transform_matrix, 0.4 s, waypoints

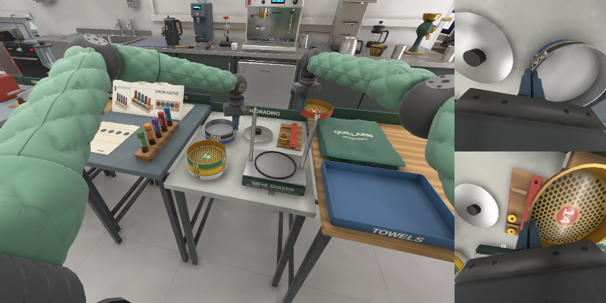R 1049 72 141, 0 0 -100, 57 -82 0, 2. L 920 341 52, 0 0 -100, -50 87 0, 2. Camera 146 40 553, 72 32 -62, 41 -91 0
right matrix: 0.821 0.571 -0.001 1.049 0.571 -0.821 0.000 0.072 -0.001 0.000 -1.000 0.141; gripper: 0.002
left matrix: -0.866 -0.499 0.000 0.920 -0.499 0.866 0.001 0.341 0.000 0.001 -1.000 0.052; gripper: 0.002

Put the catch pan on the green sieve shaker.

right matrix: 0.821 0.571 0.002 1.049 0.571 -0.821 -0.004 0.072 -0.001 0.004 -1.000 0.141; gripper: 0.000
left matrix: -0.862 -0.507 -0.002 0.920 -0.507 0.862 0.002 0.340 0.000 0.003 -1.000 0.062; gripper: 0.000
